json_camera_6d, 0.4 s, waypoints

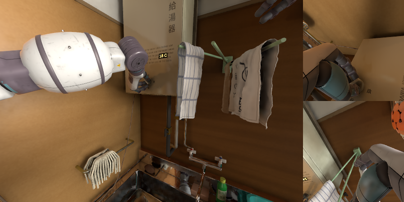R 281 -243 277, -58 49 65, 66 -19 73, 119, tips 21 -14 152, 30 130 154, 6 130 155. L -30 -107 620, 52 -7 85, 60 -68 -42, 12, tips 22 -44 153, 30 -76 155, 6 -78 155. Camera 1507, 0 -99 -15
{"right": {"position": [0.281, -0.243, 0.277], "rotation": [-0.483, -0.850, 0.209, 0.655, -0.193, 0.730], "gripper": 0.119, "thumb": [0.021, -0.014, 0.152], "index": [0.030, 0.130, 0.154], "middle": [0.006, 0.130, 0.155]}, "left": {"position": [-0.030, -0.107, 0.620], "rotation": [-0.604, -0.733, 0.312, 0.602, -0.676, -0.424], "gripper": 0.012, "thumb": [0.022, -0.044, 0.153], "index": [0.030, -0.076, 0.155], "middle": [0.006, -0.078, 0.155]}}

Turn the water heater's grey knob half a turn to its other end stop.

{"right": {"position": [0.280, -0.243, 0.280], "rotation": [-0.483, -0.850, 0.210, 0.655, -0.192, 0.730], "gripper": 0.119, "thumb": [0.021, -0.014, 0.152], "index": [0.030, 0.130, 0.154], "middle": [0.006, 0.130, 0.155]}, "left": {"position": [-0.032, -0.106, 0.625], "rotation": [-0.084, -0.996, -0.015, 0.853, -0.064, -0.518], "gripper": 0.000, "thumb": [0.025, -0.073, 0.141], "index": [0.029, -0.054, 0.147], "middle": [0.007, -0.069, 0.151]}}
